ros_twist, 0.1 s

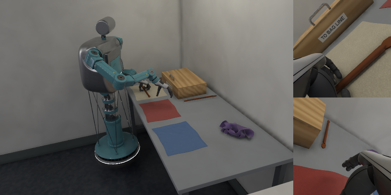R 559 -94 99, 0 0 -100, 100 0 0, 96, tips 15 -12 123, 21 106 124, 4 106 125. L 307 171 0, 0 0 -100, -85 -53 0, 17, tips 17 -24 106, 17 -69 108, 7 -44 74. Base. Camera 990 -1803 963, -29 85 -44, 96 28 -8

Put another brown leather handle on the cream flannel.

right_twist: {linear: {x: 0.000, y: 0.000, z: 0.000}, angular: {x: 0.00, y: 0.00, z: 0.00}}
right_gripper: {position: 0.096}
right_thumb: {thumb_x: 0.000, thumb_y: 0.000, thumb_z: 0.000}
right_index: {index_x: 0.000, index_y: 0.000, index_z: 0.000}
right_middle: {middle_x: 0.000, middle_y: 0.000, middle_z: 0.000}
left_twist: {linear: {x: 0.003, y: 0.004, z: 0.085}, angular: {x: 0.00, y: 0.00, z: 0.00}}
left_gripper: {position: 0.017}
left_thumb: {thumb_x: 0.000, thumb_y: 0.000, thumb_z: 0.000}
left_index: {index_x: 0.000, index_y: 0.000, index_z: 0.000}
left_middle: {middle_x: 0.000, middle_y: 0.000, middle_z: 0.000}
cmd_vel: {linear: {x: 0.000, y: 0.000}, angular: {z: 0.00}}
